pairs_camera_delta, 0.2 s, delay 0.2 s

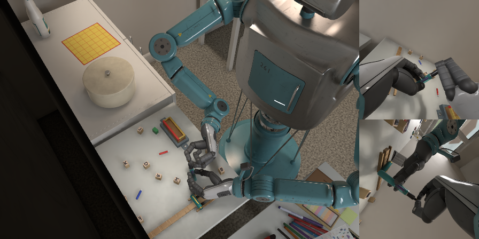R 24 135 966, -83 52 -22, 51 52 -68, 0, tips 17 37 106, 19 53 107, 7 44 68. L 50 177 1020, -62 -48 62, 70 -69 18, 8, tips 12 -40 122, 24 -61 126, 7 -64 126. Base. Camera 1020, -2 -55 -84

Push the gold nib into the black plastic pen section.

R: position x=+0 y=+10 z=+15 rotation rx=+0.1 ry=-0.6 rz=+0.0 thumb thumb_x=+0 thumb_y=+2 thumb_z=-1 index index_x=+0 index_y=-2 index_z=-1 middle middle_x=+0 middle_y=+0 middle_z=+0 | L: position x=-1 y=+9 z=+16 rotation rx=+0.3 ry=-0.8 rz=-0.1 grip=-8 thumb thumb_x=+2 thumb_y=-22 thumb_z=-10 index index_x=-2 index_y=+12 index_z=-4 middle middle_x=-1 middle_y=+15 middle_z=-6
